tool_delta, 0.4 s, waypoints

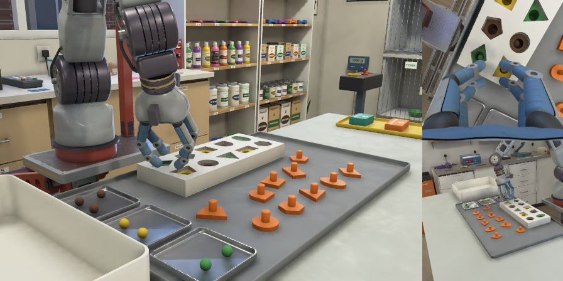R -76 245 767, 8 94 34, 98 -1 -22, 23, tips 18 -19 147, 18 19 146, -18 20 147, -18 -20 146. Base. Camera 318, 0 27 96, 100 -1 0

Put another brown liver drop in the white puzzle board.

R434403483500500500501t500500500i500500501m500500500r500500500 B500500500
